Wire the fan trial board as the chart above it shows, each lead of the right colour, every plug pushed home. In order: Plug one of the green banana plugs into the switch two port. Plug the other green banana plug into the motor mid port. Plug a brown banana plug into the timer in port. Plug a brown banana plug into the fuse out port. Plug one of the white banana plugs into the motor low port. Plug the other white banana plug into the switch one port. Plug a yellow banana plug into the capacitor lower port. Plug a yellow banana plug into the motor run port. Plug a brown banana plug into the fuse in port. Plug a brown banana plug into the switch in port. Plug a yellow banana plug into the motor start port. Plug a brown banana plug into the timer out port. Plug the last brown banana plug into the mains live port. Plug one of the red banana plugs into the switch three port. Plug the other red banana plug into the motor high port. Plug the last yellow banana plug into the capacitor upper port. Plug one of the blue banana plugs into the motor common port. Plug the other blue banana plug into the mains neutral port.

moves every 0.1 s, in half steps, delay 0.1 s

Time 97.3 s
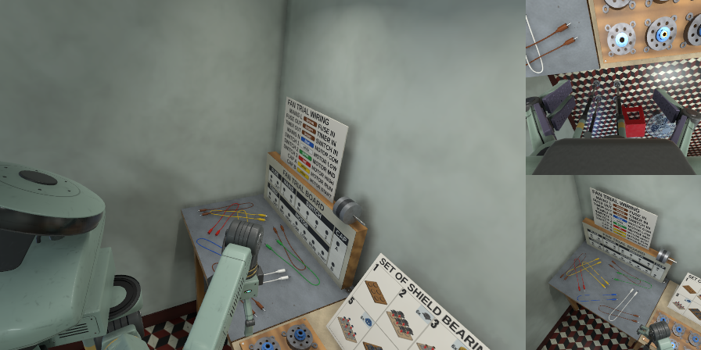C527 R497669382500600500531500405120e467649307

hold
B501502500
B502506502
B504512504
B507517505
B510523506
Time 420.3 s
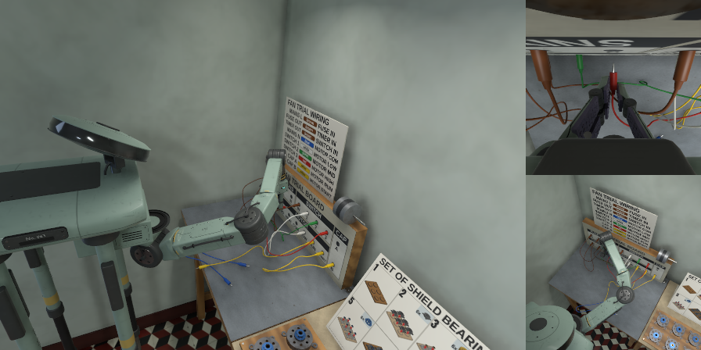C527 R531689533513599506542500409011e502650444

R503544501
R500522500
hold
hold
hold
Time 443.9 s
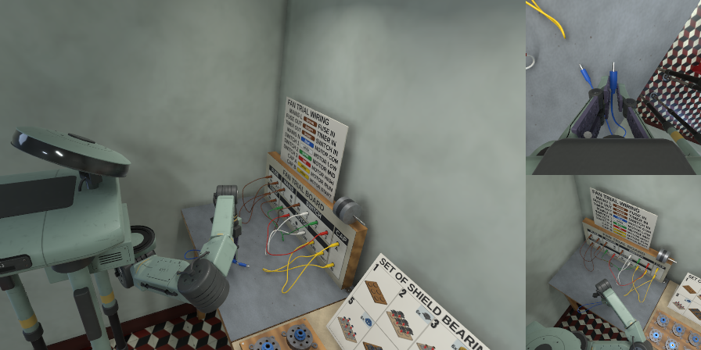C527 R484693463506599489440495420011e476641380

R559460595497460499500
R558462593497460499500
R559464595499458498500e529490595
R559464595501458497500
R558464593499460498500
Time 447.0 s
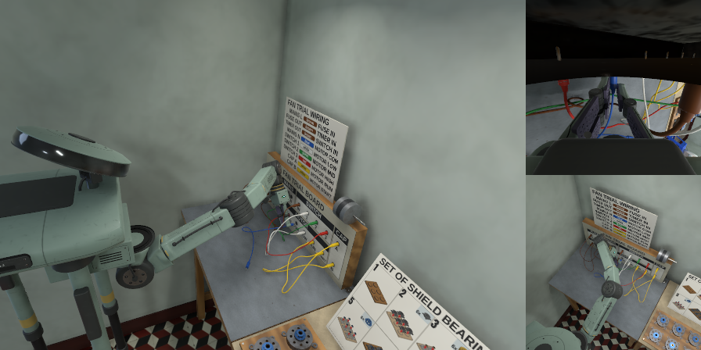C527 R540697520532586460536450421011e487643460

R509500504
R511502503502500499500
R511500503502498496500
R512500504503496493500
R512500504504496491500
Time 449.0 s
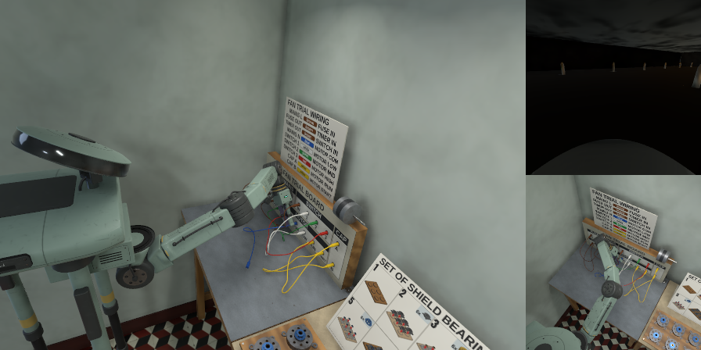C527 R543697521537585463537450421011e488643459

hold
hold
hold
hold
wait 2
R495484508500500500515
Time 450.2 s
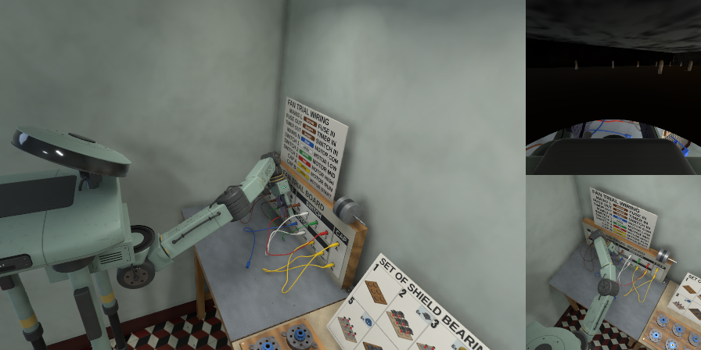C527 R539683528537585463537450421041e481639469

R460408527512518504500
R458424500524534509500
R463454467534550509500
R467488443540562508500
R468510426538570505500
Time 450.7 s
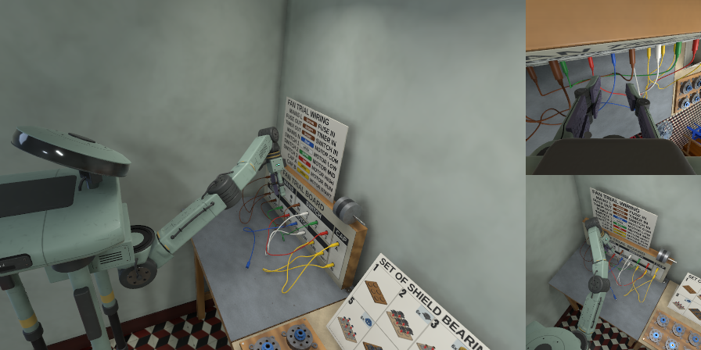C527 R528664529523593473514469406041e479631463

R465518421530574503500e539486365
R460526417523578502500e532498374
R460532417515580502500e525506388
R460536417508580502500e521518402
R460538417504580502500e521530412
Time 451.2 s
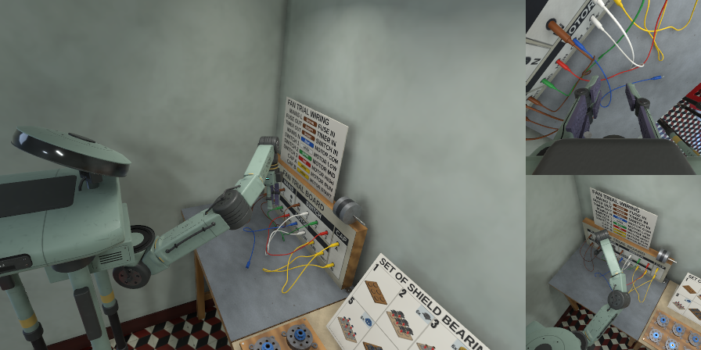C527 R518669508510598484449491414041e487630431

R462538416502580503500e514528413
R461538414503582501500e500514406
R460536417503580501500e496518406
R459534415502580499500e489520403
R460534417502580496500e479514402
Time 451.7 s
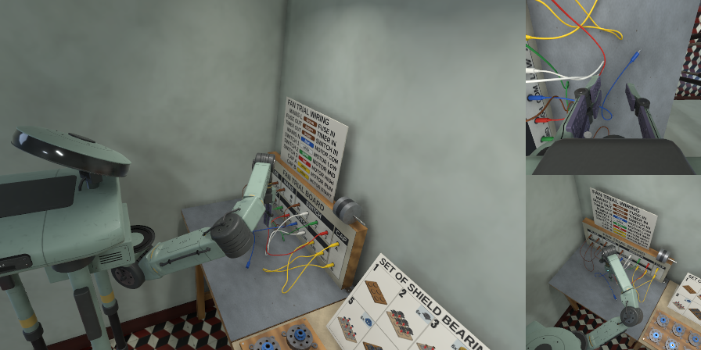C527 R508679486498599485405494469041e487635407

R460536421503576493500e478520408
R468546437501560494500e481524424
R477554455500542496500e484520444
R486550473499524498500
R494536487500512500500
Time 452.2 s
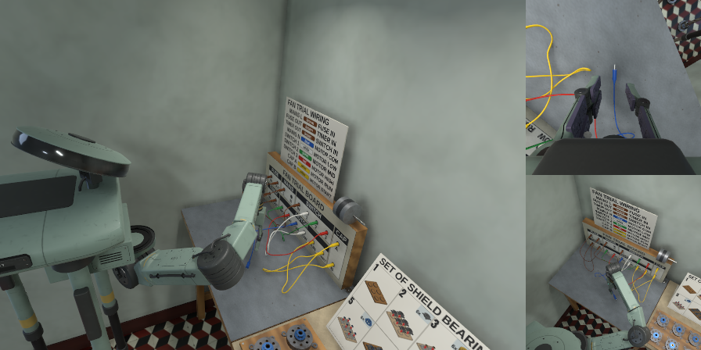C527 R500689471497599488402500521041e482639390

R498518497
hold
R500500500
hold
R501502502
R502508511500496500500
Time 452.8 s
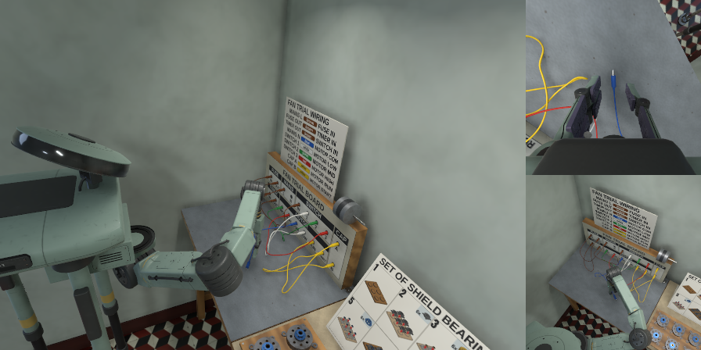C527 R499694469497599488403500526041e482641388

R504518521500494500500
R506534525500492500500
R505548523499492498500
R501556513
R500554504
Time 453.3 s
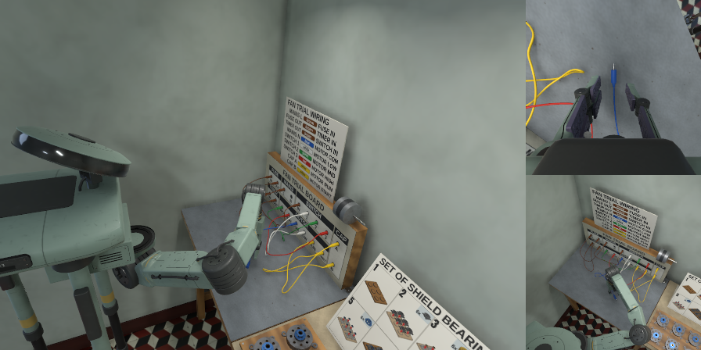C527 R500702474498599487402500520041e487645393

R500544500
R500530500
R500516500
R500508500
hold
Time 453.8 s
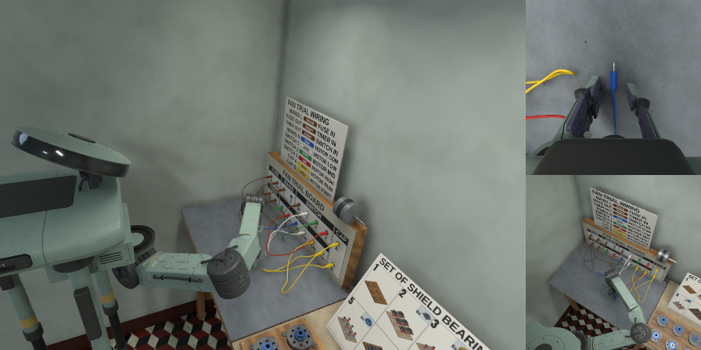C527 R500711474498599487402500520041e488648393

hold
R500502500501500502460
hold
hold
R498502501
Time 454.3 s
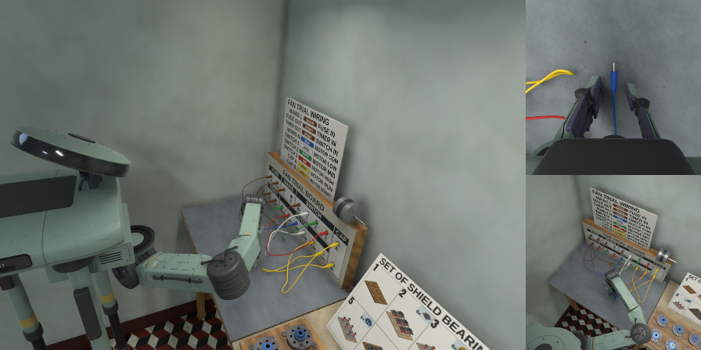C527 R501711474498599488402500520035e488648392

hold
hold
hold
hold
hold
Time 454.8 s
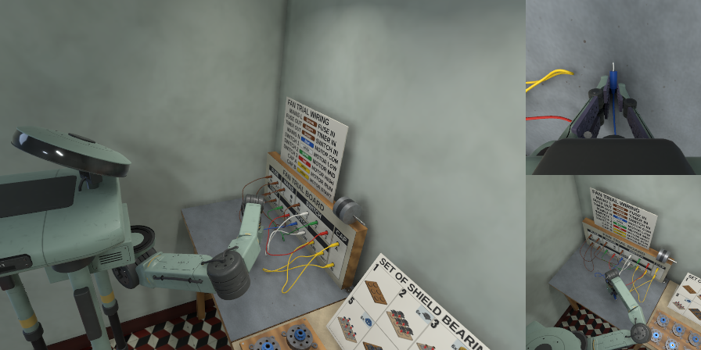C527 R500711474497599488402500520011e488648392

hold
hold
hold
R500484500
R498464501500496500500
R500436507499488498500
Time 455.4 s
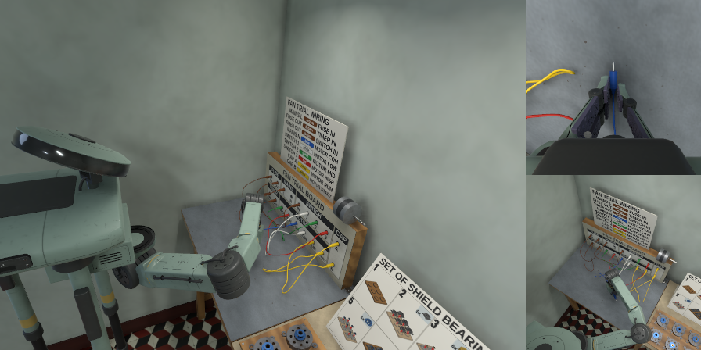C527 R500709474497599488402500520011e488648393

R504416518499476498500
R513414539498456501500
R523422556497436502500
R529434569497424499500
R530448571498422497500
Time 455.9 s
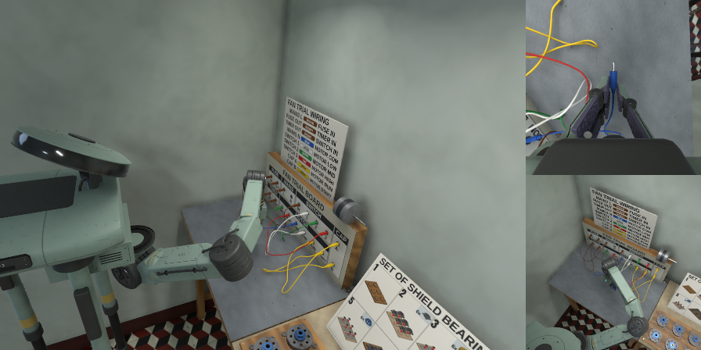C527 R504687486503599487403500475011e490641405

R532458570498422497500
R532462570499422498500
R532466570499422498500
R532468570498422497500
R532468570500422496500
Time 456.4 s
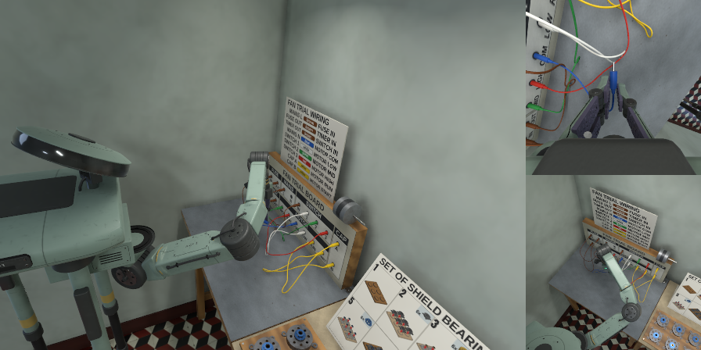C527 R512677502511599490438499421011e493642420

R532468567500422496500
R532466567501422497500
R533466569501422497500
R536468569502422496500
R540474567502426496500
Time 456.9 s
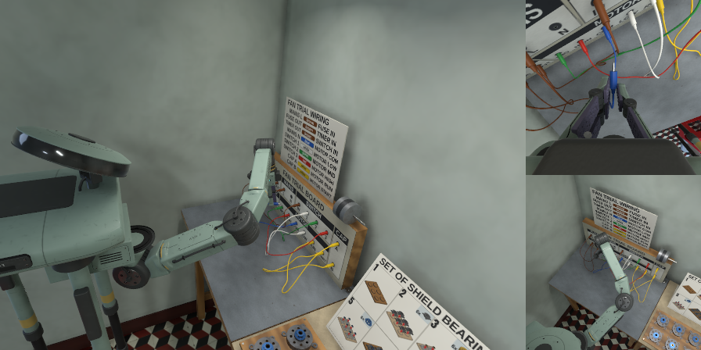C527 R522667522517599502512500401011e492642440

R540500557502444496500
R542526545502460496500
R533534527501480497500
R523528514501492497500
R509514506
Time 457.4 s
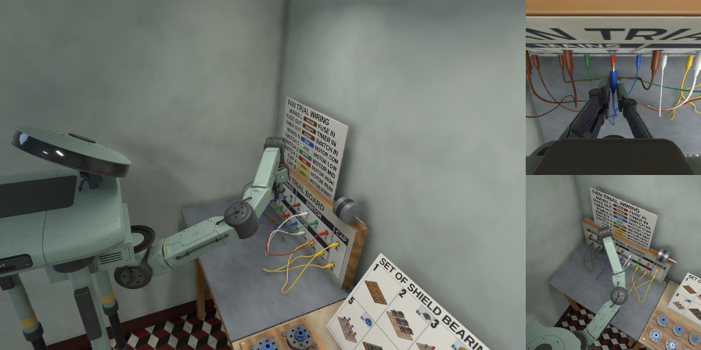C527 R530671532517598508542500409011e492645449

hold
R502500499
hold
hold
hold
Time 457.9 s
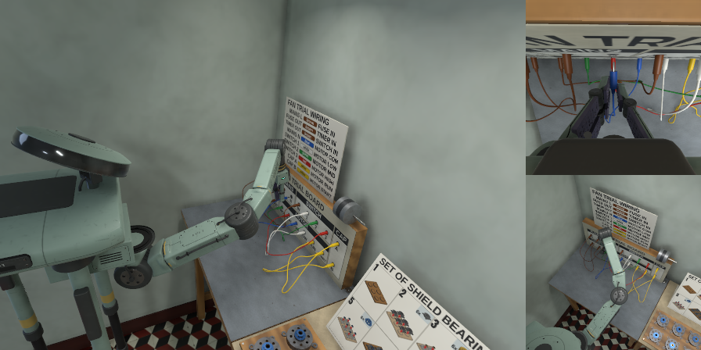C527 R531672532517598508542500409011e493646448

hold
R504500502498500504500
R508498505496500509500
R509498506496500509500
R508498505
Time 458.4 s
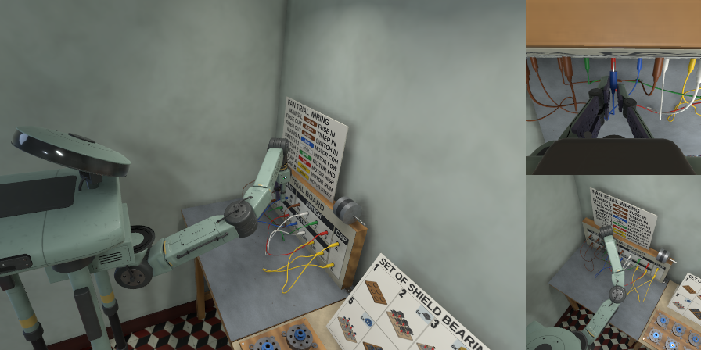C527 R532672533513599506542500409011e492646451

R509498504
R512500504
R510500505
R510502505501500497500
R510502505501500494500
